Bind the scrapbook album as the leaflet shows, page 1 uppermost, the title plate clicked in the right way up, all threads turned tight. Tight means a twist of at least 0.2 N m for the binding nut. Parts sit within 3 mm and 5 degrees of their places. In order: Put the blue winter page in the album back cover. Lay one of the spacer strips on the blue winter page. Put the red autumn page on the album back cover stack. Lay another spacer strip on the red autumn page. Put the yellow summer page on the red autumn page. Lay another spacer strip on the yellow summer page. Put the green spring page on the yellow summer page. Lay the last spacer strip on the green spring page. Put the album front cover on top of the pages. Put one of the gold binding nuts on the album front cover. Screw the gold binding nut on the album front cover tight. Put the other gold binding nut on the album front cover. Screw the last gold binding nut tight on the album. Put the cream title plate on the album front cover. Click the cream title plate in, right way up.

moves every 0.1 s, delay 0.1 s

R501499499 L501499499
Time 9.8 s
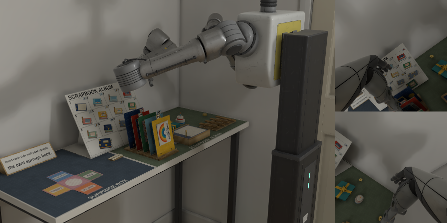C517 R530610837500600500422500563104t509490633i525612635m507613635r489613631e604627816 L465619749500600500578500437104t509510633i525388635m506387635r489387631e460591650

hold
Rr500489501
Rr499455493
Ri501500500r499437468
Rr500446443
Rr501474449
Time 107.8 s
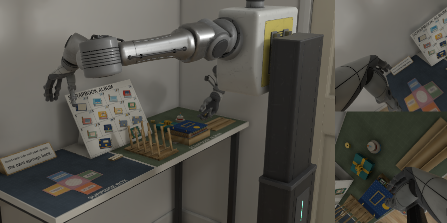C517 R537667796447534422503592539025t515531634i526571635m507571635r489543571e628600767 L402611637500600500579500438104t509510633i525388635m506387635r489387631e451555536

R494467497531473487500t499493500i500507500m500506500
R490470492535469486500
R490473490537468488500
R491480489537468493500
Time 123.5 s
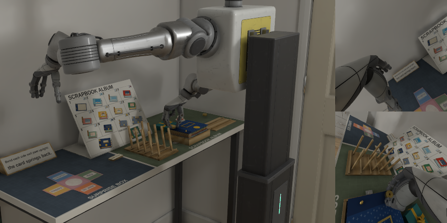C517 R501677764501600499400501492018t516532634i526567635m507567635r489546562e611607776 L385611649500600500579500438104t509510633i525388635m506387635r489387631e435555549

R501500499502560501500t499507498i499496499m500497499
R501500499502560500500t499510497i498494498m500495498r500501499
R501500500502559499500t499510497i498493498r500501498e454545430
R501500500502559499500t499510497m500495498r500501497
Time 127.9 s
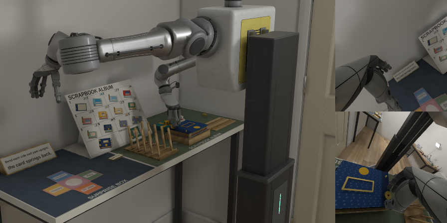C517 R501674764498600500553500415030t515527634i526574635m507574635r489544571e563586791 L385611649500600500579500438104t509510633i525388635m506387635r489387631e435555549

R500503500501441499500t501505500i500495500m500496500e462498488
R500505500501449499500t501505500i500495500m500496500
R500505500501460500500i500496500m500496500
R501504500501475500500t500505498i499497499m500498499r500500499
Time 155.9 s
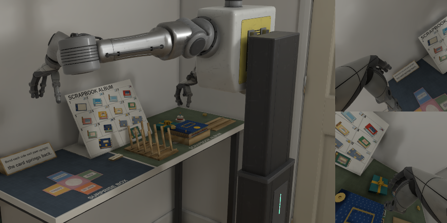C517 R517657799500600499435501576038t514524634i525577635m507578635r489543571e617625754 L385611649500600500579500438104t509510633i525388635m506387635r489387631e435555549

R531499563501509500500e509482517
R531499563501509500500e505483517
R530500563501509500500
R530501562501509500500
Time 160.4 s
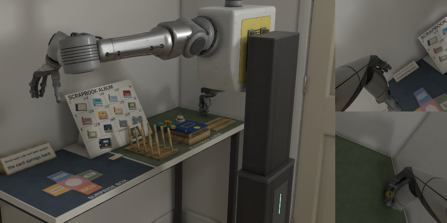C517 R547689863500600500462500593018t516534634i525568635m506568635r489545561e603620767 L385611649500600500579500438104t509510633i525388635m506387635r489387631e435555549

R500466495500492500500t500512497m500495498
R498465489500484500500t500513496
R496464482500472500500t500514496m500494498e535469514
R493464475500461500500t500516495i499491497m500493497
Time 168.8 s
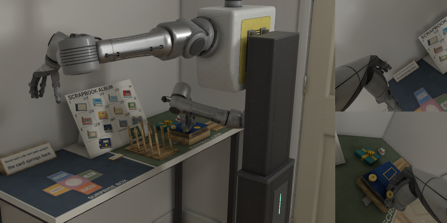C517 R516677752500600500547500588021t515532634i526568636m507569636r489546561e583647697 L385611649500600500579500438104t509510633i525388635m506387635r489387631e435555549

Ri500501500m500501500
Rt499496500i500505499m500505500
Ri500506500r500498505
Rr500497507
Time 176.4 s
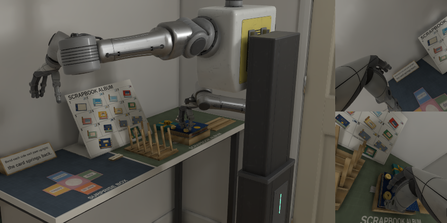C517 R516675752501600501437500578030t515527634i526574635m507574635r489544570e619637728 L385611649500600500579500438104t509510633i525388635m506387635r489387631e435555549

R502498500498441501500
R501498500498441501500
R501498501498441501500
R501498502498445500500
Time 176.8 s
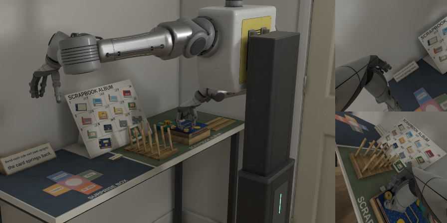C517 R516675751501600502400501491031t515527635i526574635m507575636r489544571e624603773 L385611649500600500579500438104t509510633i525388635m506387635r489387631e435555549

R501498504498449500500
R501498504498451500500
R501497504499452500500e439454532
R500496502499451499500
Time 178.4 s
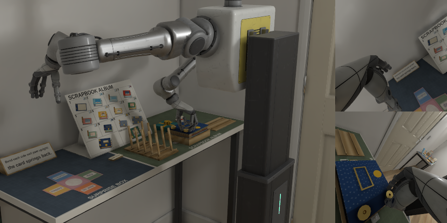C517 R516677752500600500600500496021t516532634i526569635m507569635r489544571e550579789 L385611649500600500579500438104t509510633i525388635m506387635r489387631e435554548

R501500500500512500500t502522493i499490497m500490497r500500497
R501500500500524500500t502522493r500500497
R502500501500539500500t502521493r500500497
R502500501500552501500t501520493m499490496r500500497e530501509
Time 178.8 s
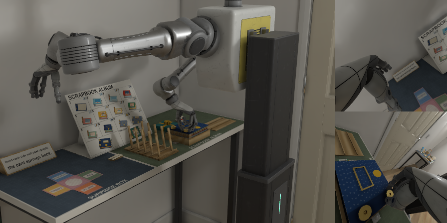C517 R516677752500600500599500483017t516535634i526568635m507568635r489544567e552580790 L385611649500600500579500438104t509510633i525388635m506387635r489387631e435554549

R502500501500558501500t501518494m499491497r500501497
R502500501500559501500t501516495i498492498m500492497r500501497
R502501500499558501500t501515495i498493498m500493497r500501497e547498507
R502501500499558501500t500514496
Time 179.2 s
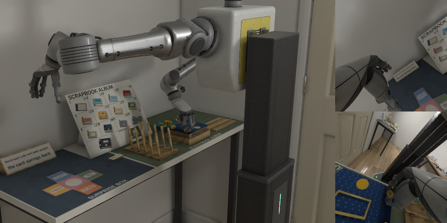C517 R516677753500600501556501417017t516535634i526568635m506568635r489545563e568580794 L385611649500600500579500438104t509510633i525388635m506387635r489387631e435554548

R502501501500559501500t500513496i499494498m500494498r500501498
R502501501500558501500t500514496
R502501501500555502500t500514496i499493498r500501499
R502501500500551502500t501517495i498492498m500492497e553514487
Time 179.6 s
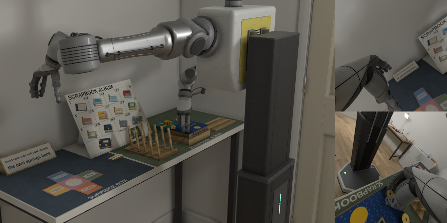C517 R516677753501600501473501404017t516535634i526569635m506568635r489546561e590578795 L385611649500600500579500438104t509510633i525388635m506387635r489387631e435554548

R501501499500549502500t500516495
R501501498500548502500t500514495m500493497e560549462
R501501497500549502500t500512496i499492498
R501501498501554502500t500513496i499494498m500494498
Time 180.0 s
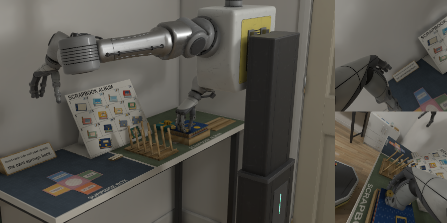C517 R516677752502600500415501447017t516535634i525568635m507568635r489546560e613589786 L385611649500600500579500438104t509510633i525388635m506387635r489387631e435555549

R501501499502558501500t500515495i499493498
R501501500502560501500t501518494m500493497
R501501500502560501500t501519494i498492497m500492497
R501501500502560500500t501519494i498491497
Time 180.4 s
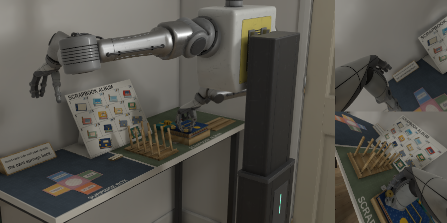C517 R516677752500600499407501536017t516535634i526568635m507568635r489546560e627627743 L385611649500600500579500438104t509510633i525388635m506387635r489387631e435555549

R500501500502560500500t501519494
R500501500502559499500t501520493i498490497m499491496e445539420
R501501500501559499500t501520493m499492497e439527441
R501501501501559499500t500519494i499491497e433518452
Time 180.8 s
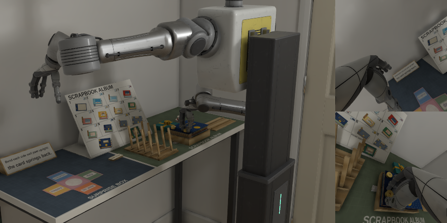C517 R516677752499600499468501595017t516535634i526568635m507567634r489546560e607645709 L385611648500600500579500438104t509510633i525388635m506387635r489387631e435555549

R501500501501556499500t500512496i499494498m500495498
R501500500501546498500t500503499i500499500m500499500e442504470
R501500500501532498500t500501499i500502500m500501500e461501490
R502500500501517499500t500501500m500501500
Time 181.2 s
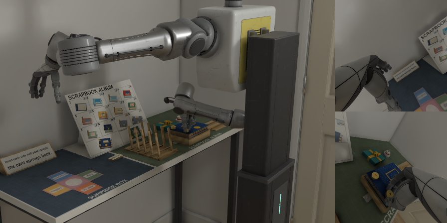C517 R516677752499600500534501594018t516534634i526568635m506567634r489546560e588647697 L385611649500600500579500438104t509510633i525388635m506387635r489387631e435555549

Rt500501500i500502500m500501500
Rt500501500i500502501m500502500
Rt500498499i500505500m500505500
Rt500497499i499506500
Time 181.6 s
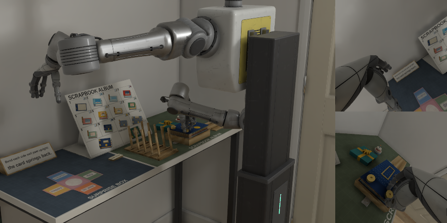C517 R516677752500600500548500588021t515532634i526569634m506568634r489546560e583647697 L385611649500600500579500438104t509510633i525388635m506387635r489387631e435555549

Ri499506500
R501499500500496500500t500499500i500505501
R501496500500485500500
R501494500499472500500e532499520
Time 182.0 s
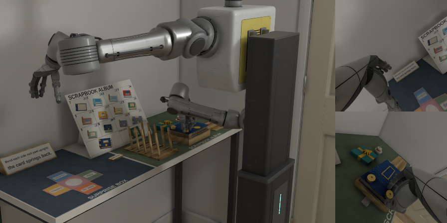C517 R516677752500600501546499589029t515529633i525575635m506573634r489546560e584647697 L385611649500600500579500438104t509510633i525388635m506387635r489387631e435555549

R502493501499457500500t500499500i500498500r500499504e550496534
R502493501500446501500t500498501i500497500m500501501r500499506e562490546
R503496500500442501500r500499506e565481555
R502498500499441501500r500499506e561471565
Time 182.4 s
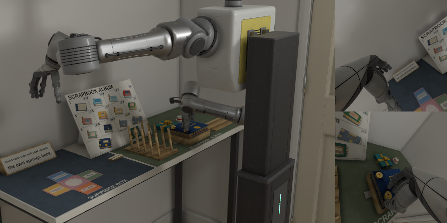C517 R516675752501600500489500599029t515529634i526575635m506573634r489545564e603645710 L385611649500600500579500438104t509510633i525388635m506387635r489387631e435555549

R501499500499441501500r500499505
R501499500499441501500r500499504e542449581
R501498500499441501500
R502498501498441501500
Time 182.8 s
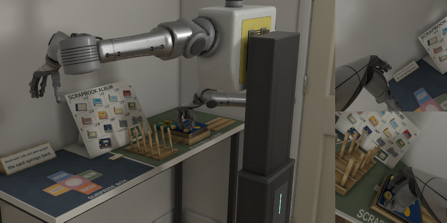C517 R516675752501600501411501546030t515527634i526574635m506574635r489544571e627623750 L385611649500600500579500438104t509510633i525388635m506387635r489387631e435555549

R501499500498441501500
R501498501498443500500
R501498503498447500500
R501497504498450500500
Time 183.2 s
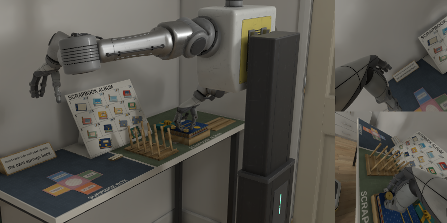C517 R516675752501600502407501463030t515527634i526574635m506574635r489544571e616592783 L385611649500600500579500438104t509510633i525388635m506387635r489387631e435555549

R501497504499453500500
R501497503499454500500e441462526
R500497501499451499500
R499497498499446499500
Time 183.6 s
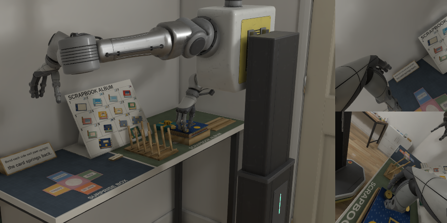C517 R517675753499600502446501416030t515527634i526574635m506574635r489544571e599576794 L385611649500600500579500438104t509510633i525388635m506387635r489387631e435555549

R499497498499442499500
R499498499499441498500
R498498499500441498500
R499499499501441498500e443504492
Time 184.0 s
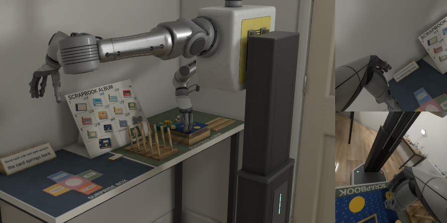C517 R517675753499600500525500403030t515527634i526574635m506574635r489544571e578577796 L385611649500600500579500438104t509510633i525388635m506387635r489387631e435555549

R499500499501441499500t501503500i500498500m500497500
R499502499501440499500t501505500i500496500m500495500
R500504499501445499500t501505500i500496500e458503487
R500506499501456499500t501504500i500496500m500496500
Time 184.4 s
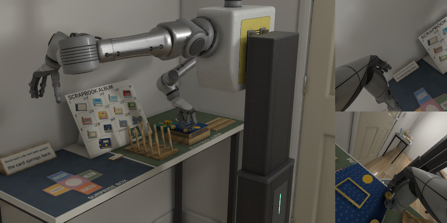C517 R516676752499600499594500466024t515531634i526571635m506570635r489544571e554579791 L385611649500600500579500438104t509510633i525388635m506387635r489387631e435554548

R500505500501470500500t500502500i500499500m500499500
Rt501509497i499497499m500496498r500500498
R501501500501502500500t501517495i499494498m500492497r500500497
R501501500501515500500t502522492i499491497m500490495r500500497
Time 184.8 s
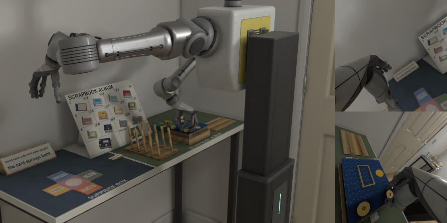C517 R516677752500600500600500501020t516532634i525569635m506569635r489544571e549579789 L385611649500600500579500438104t509510633i525388635m506387635r489387631e435554548

R501501500500528500500t502520493r500500497
R501501500500544500500t502520493i499492497m500489495r500500497
R502500501500555500500t501520494r500500497e533501509
R502500501499559501500t501520494i498492498m499488496r500500497
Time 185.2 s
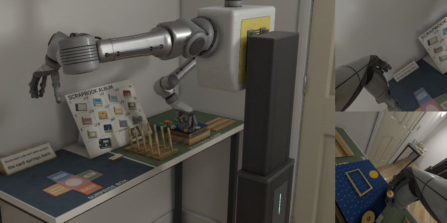C517 R516677752500600501588500452017t516535633i526567634m507568635r489544566e559580792 L385611649500600500579500438104t509510633i525388635m506387635r489387631e435554548

R502501501499559501500t501520493r500501497
R502501501499559501500t501520493r500501497e548498507
R502501501499559501500t501520493r500501497
R502501501499559501500t501520493r500501498
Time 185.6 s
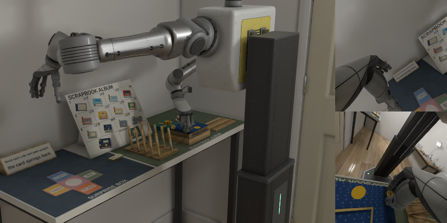C517 R516677752500600501520501402017t516535634i525567635m506568635r489545563e580578795 L385611649500600500579500438104t509510633i525388635m506387635r489387631e435555548

R501502501500557501500t501520493
R501502501500554501500t501519493r500502499e549504493
R501502501500551501500t501519493e555520484
R501502500500549501500t501519493
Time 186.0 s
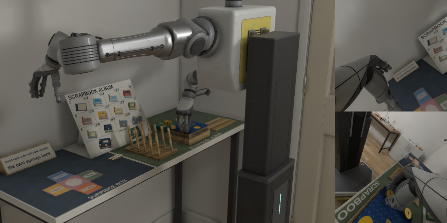C517 R516677752501600501442501418017t516535634i525567635m506568635r489546561e602581792 L385611648500600500579500438104t509510633i525388635m506387635r489387631e435555549

R501502499500549502500t501520493
R501502499500552502500t501520493e558568440
R501502499501556502500t501521493
R501501500502559501500t501521493m500490496
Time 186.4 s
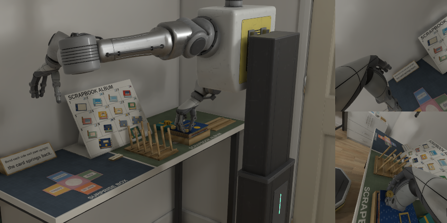C517 R516677752501600499405501468017t516534634i525566635m506568635r489547560e620598778 L385611649500600500579500438104t509510633i525388635m506387635r489387631e435555549

R501501500502561501500t501521493
R501502501501561501500t501520493
R501502501501560500500t501520493e471559406
R501502501502560499500t501520493
